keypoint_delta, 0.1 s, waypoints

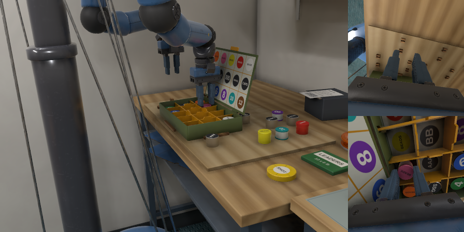R 93 316 1123, 0 100 0, -95 0 -32, 31. L -22 240 1341, 0 100 0, 93 0 36, 29. Base. Camera 376, -2 31 95, 100 6 0

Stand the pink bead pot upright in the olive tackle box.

R500500500496500498504500502 L500500500500500499500500499 B500500500
